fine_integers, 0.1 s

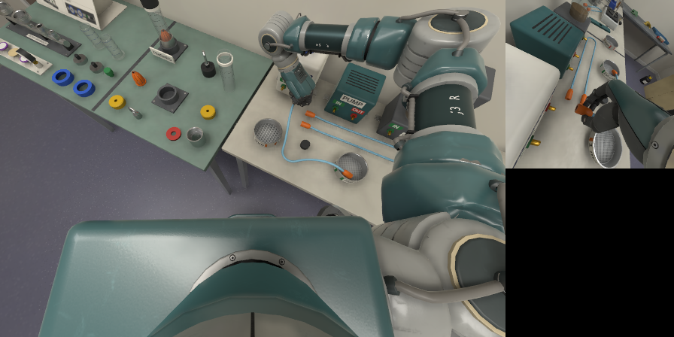R 531 -162 110, 11 0 -99, -60 -80 -6, 13, tips 15 32 124, 23 60 126, 6 60 125, -10 43 56, -22 42 51. Base. Camera 107 -3 640, 31 0 -95, -2 -100 0
53063,-16216,10971,-29416,9921,-1578,1303,1499,3189,12447,2320,5992,12627,602,5992,12482,-1006,4339,5562,-2167,4168,5056,0,0,0

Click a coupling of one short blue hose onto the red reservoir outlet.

54091,-16272,6902,-29968,10053,-1877,35,1851,5587,11550,2071,4453,12034,538,5153,12100,-1020,4368,5541,-2125,4167,5055,-1,2,-5
